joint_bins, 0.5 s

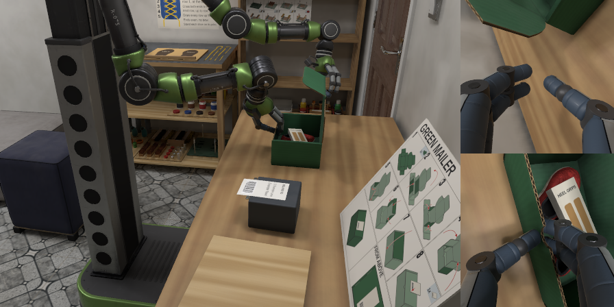R joints -17 4 95 28 -104 21, 503 -4 867, 44 36 -82, 90 -20 40, 0, tips 0 -4 142, 12 9 147, -12 9 146. L joints 13 36 54 17 -100 -73, 682 216 937, 24 -78 -57, -44 44 -78, 13, tips 0 16 146, 12 -14 147, -12 -15 147. Torso joints 695. Base. Camera 581 -1217 1378, -17 88 -44, 98 18 -1

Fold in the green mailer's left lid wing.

128 128 128 128 128 128 0 128 128 128 128 128 128 128 128 128 117 97 181 127 111 145 27 128 128 128 128 128 128 128 128 128 128 128 128 128
